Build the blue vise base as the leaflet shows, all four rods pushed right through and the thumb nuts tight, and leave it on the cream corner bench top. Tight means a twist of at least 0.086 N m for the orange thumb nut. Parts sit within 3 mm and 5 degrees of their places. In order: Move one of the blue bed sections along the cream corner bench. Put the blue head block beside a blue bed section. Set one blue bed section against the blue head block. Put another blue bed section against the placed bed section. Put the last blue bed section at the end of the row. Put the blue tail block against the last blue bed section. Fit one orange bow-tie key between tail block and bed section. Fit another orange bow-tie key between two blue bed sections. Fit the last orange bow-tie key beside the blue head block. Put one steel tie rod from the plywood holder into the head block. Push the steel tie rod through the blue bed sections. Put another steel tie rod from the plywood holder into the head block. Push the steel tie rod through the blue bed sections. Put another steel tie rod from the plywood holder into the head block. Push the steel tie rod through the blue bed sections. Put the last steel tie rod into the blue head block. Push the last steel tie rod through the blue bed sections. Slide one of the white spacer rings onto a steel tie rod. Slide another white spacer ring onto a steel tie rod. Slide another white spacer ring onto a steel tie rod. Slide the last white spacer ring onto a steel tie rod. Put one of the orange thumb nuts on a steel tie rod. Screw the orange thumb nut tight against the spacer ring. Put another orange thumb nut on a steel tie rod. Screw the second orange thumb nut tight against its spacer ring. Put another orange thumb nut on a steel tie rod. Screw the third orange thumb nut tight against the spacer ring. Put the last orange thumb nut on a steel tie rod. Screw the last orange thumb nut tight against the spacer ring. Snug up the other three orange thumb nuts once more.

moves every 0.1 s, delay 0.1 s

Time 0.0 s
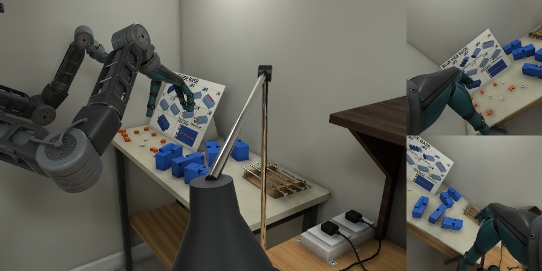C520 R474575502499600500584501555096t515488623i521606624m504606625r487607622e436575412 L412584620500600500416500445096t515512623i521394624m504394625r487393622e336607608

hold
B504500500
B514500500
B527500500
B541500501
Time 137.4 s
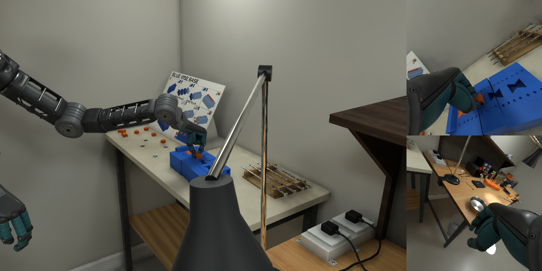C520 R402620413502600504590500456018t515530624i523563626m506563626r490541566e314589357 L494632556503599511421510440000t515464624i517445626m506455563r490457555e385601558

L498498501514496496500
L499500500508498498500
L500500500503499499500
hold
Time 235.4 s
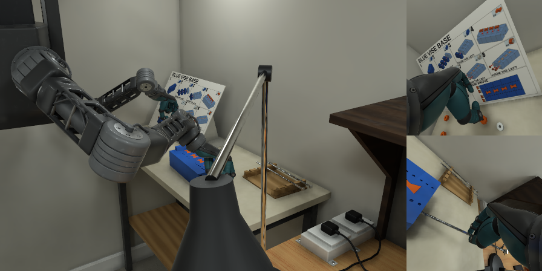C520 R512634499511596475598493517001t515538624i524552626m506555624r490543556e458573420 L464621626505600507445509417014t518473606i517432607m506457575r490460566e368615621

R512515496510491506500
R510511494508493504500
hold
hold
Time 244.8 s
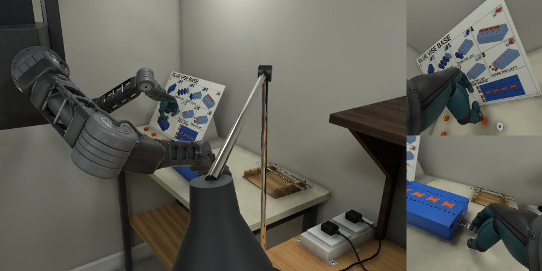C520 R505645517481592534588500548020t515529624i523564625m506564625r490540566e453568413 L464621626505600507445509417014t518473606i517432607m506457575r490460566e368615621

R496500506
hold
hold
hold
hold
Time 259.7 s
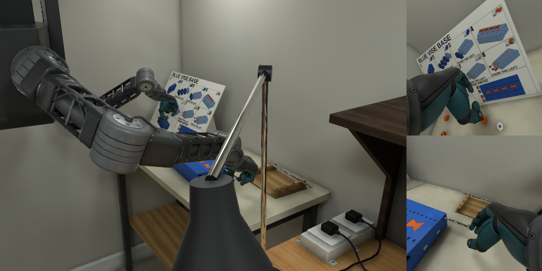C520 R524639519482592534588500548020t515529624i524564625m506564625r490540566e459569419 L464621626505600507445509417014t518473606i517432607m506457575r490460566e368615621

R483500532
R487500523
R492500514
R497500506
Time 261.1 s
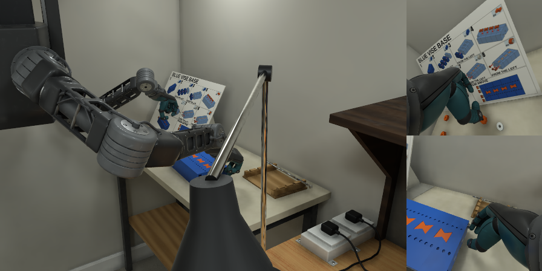C520 R516637530481592534588500547020t515529624i524564625m506564625r490540566e461572423 L464621626505600507445509417014t518473606i517432607m506457575r490460566e368615621

R499503502
R498504502
R499504501
R500503501
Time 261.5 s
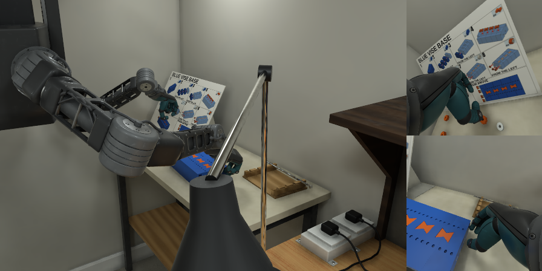C520 R515639531481592534588500548020t515529624i524564625m506564625r490540566e462572424 L464621626505600507445509417014t518473606i517432607m506457575r490460566e368616621

R503500500
R504497500
R503496501
R500498503
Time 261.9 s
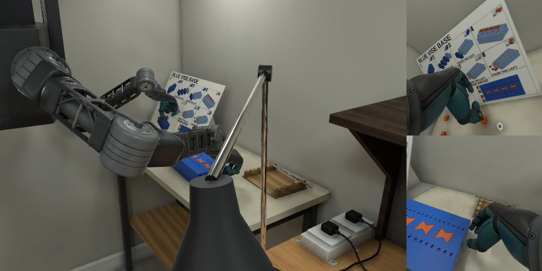C520 R516639531481592534588500547020t515529624i524564625m506564625r490540566e462572424 L464621626505600507445509417014t518473606i517432607m506457575r490460566e368616621

R499500503
R499500502
hold
hold
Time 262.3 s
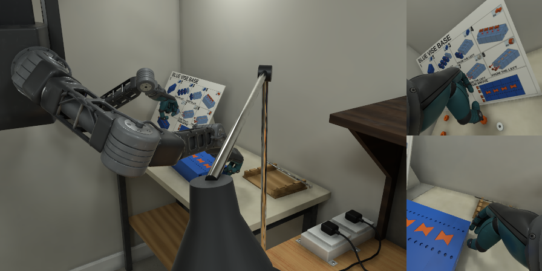C520 R516638532481592534588500547020t515529624i523564625m506564625r490540566e462573424 L464621626505600507445509417014t518473606i517432607m506457575r490460566e368616621

hold
R505496493t500502500i500499500m500498500
R514491488499500499500t501507499i500497500m500496499r500500498
R531488495495500497500t501510497i499495499m500495498r500500497
R546488509491499495500t500499500i501500500m500501500r500500501
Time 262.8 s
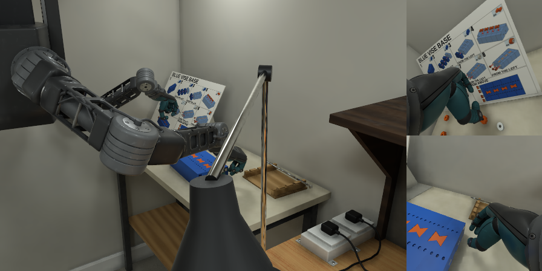C520 R520636528482593533588500547013t516533624i523562625m506561625r490540565e462571423 L464621626505600507445509417014t518473606i517432607m506457575r490460566e368616621

R555492518490499494500i501502500m500503501r500500502
R558497519490499494500t499494502
R559500518489500494500e524500555
R559500518489500494500
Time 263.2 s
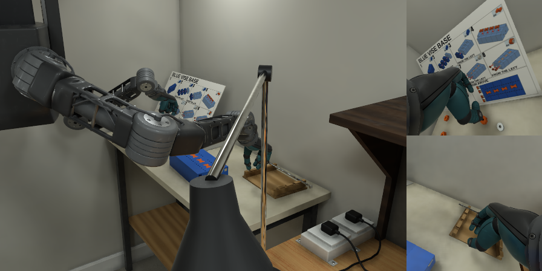C520 R544634535489598519587500549017t515531624i524563625m506563625r490540566e471574439 L464621626505600507445509417014t518473606i517432607m506457575r490460566e368616621

R555499517490500494500
R549500515491500494500
R540505512492499495500
R528514509494500496500
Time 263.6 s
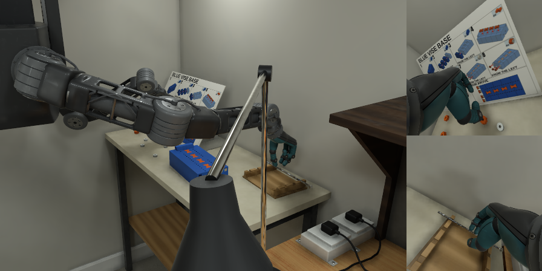C520 R567633541497600505587500550018t515530624i524563625m506563625r490541566e478572465 L464621626505600507445509417014t518473606i517432607m506457575r490460566e368615621

R515517505497500497500
R506511501
hold
R501501499
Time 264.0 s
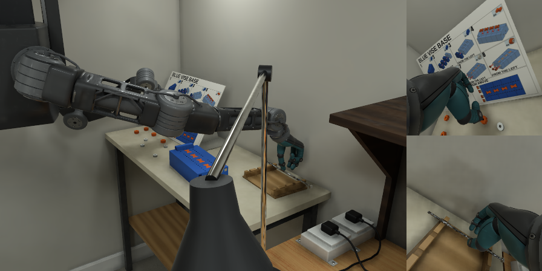C520 R573638543500600501587500550018t515530624i524563625m506563625r490541566e478572481 L464621626505600507445509417014t518473606i517432607m506457575r490460566e368615621

hold
hold
hold
R500505500t500502500i500498501m500498500
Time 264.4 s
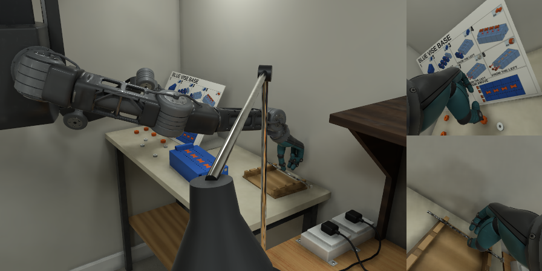C520 R573638543500600501587499550018t515530624i524563625m506563625r490541566e478572481 L464621626505600507445509417014t518473606i517432607m506457575r490460566e368615621

R499510500499500500500t500505499i499499500m500498499r500500499
R498512500t500502500i500498500m500499500r500499500
R499510500i500499500
R500506500
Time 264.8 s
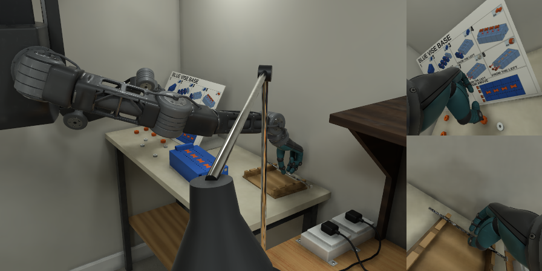C520 R572643543500600500587500550014t515533624i524561625m506562625r490540566e477573483 L464621626505600507445509417014t518473606i517432607m506457575r490460566e368615621

hold
Rr500501500
R500500500t500505500i500495500m500495500
hold
Rt500505500i500494500m500495500
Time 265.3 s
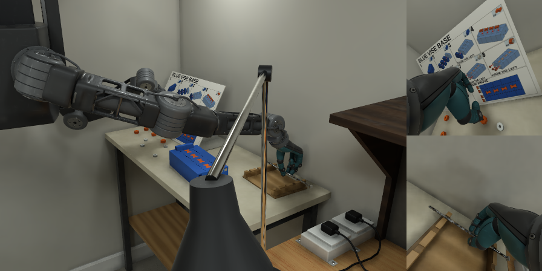C520 R572643543500600500587500550012t515534625i524560626m506561625r490540566e477574483 L464621626505600507445509417014t518473606i517432607m506457575r490460566e368615621

Rt500505500i500494500m500495500
Rt500503500m500495500
Rt500502499i499497499m500499499
Rt501507497i498496498m499498498r500500499
